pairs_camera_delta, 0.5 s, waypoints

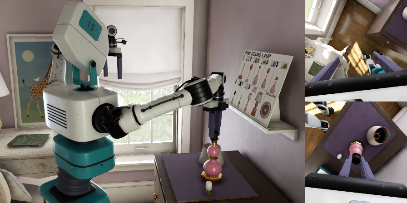R 286 150 1269, 0 97 25, 78 -16 61, 29. L -238 -153 1624, 0 97 24, 70 17 -70, 128. Base. Camera 1544, 0 -97 -25

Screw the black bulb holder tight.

R: position x=+2 y=+0 z=+0 rotation rx=+0.1 ry=+37.4 rz=+9.3 grip=-29 | L: position x=+0 y=+0 z=+0 | base forward=+0 left=+0 turn_left=+0.0
